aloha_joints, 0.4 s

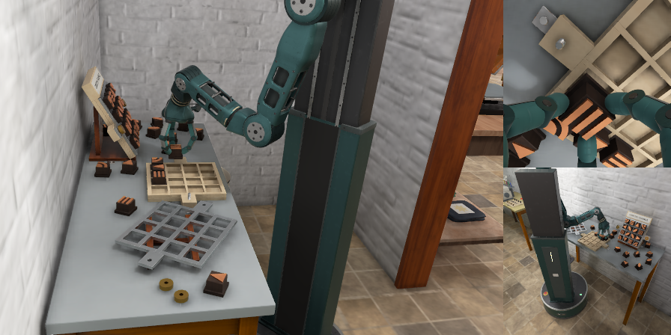R joints 83 9 106 -17 -81 -147, 107 -401 84, 8 0 -100, 46 89 4, 38, tips 0 -27 152, 24 14 152, -24 14 152. Torso joints 733. Base. Camera 1059 562 637, -75 -52 -41, -60 79 9
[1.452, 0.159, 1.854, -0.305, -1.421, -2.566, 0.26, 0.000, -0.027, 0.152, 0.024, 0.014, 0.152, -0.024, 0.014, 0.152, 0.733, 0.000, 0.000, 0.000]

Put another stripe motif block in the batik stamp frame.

[1.441, 0.130, 1.788, -0.285, -1.323, -2.569, 0.15, 0.000, -0.020, 0.149, 0.014, 0.009, 0.149, -0.015, 0.009, 0.148, 0.733, 0.000, 0.000, 0.000]
